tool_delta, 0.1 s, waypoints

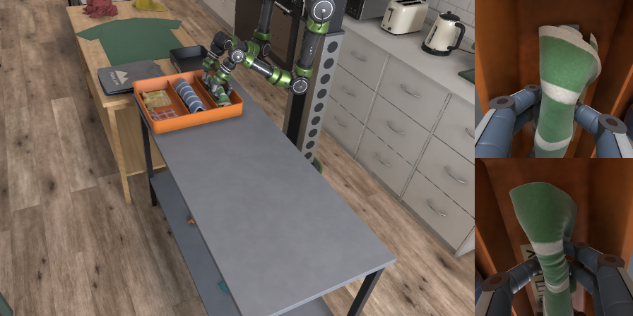R -75 1040 1780, 8 100 -5, 91 -5 42, 5, tips 0 -12 143, 12 13 145, -12 8 143. L -23 1039 1671, 1 99 10, -90 5 -44, 3, tips 0 11 143, 12 -6 144, -12 -13 145. Base. Camera 1083, 4 65 76, 100 -5 0

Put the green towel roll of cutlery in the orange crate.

R501496512502500499495t500521489i500482492m500489495 L500504513500500500498t500481489i500511495m500517493 B500500500
